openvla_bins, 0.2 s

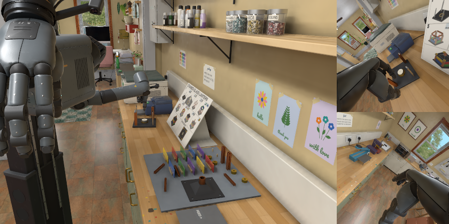R -161 15 358, -1 94 33, 19 32 -93, 96, tips 17 -13 122, 29 106 123, 6 107 125, -18 107 121. L -146 -34 1635, 0 93 36, 14 36 -92, 16, tips 17 -23 124, 25 -69 125, 6 -44 75, -13 -40 66. Base. Camera 660, 0 -95 -32

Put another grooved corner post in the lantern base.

128 128 128 128 128 128 255 128 128 128 128 128 128 128 128 128 128 128 128 159 134 97 127 151 136 44 128 128 128 128 128 128 128 128 128 128 128 128 128 128 128
